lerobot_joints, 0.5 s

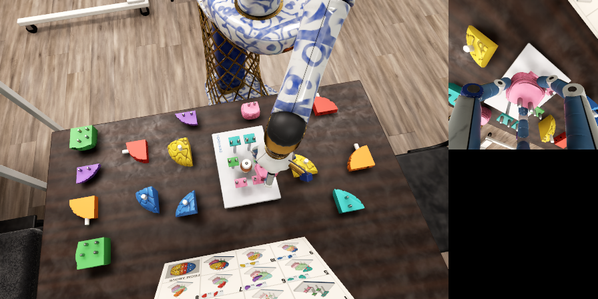R joints 5 55 -31 83 32 51 52, 556 -223 871, 0 0 -100, -12 -99 0, 50, tips 0 -31 146, 30 17 146, -28 16 146. Torso joints 573. Base. Camera 718 -415 1566, -36 14 -92, 43 90 -3
{"j1.pos": 5.0, "j2.pos": 54.9, "j3.pos": -30.5, "j4.pos": 82.6, "j5.pos": 32.2, "j6.pos": 51.4, "j7.pos": 51.5, "grip.pos": 35, "thumb_x.pos": 0.0, "thumb_y.pos": -31.4, "thumb_z.pos": 145.9, "index_x.pos": 29.9, "index_y.pos": 17.1, "index_z.pos": 146.2, "middle_x.pos": -28.2, "middle_y.pos": 16.4, "middle_z.pos": 146.2, "t1.pos": 573.1, "forward.pos": 0.0, "left.pos": 0.0, "turn_left.pos": 0.0}

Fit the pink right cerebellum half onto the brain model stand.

{"j1.pos": 6.8, "j2.pos": 58.4, "j3.pos": -31.7, "j4.pos": 78.1, "j5.pos": 34.4, "j6.pos": 52.9, "j7.pos": 58.3, "grip.pos": 25, "thumb_x.pos": 0.0, "thumb_y.pos": -16.7, "thumb_z.pos": 141.0, "index_x.pos": 8.9, "index_y.pos": 6.0, "index_z.pos": 137.7, "middle_x.pos": -7.7, "middle_y.pos": 4.3, "middle_z.pos": 137.2, "t1.pos": 573.2, "forward.pos": -0.2, "left.pos": 0.0, "turn_left.pos": 0.0}
